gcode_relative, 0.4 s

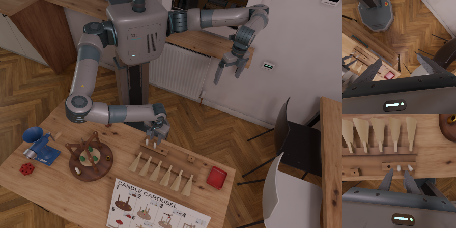R 547 -98 115, 0 0 -100, -85 -52 1, 40. L 500 319 405, 0 0 -100, 0 100 0, 128. Base. Camera 1081 -379 1185, -50 33 -80, 44 89 10

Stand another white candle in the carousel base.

T1 G91 G1 X0.4 Y-0.5 Z-5.7
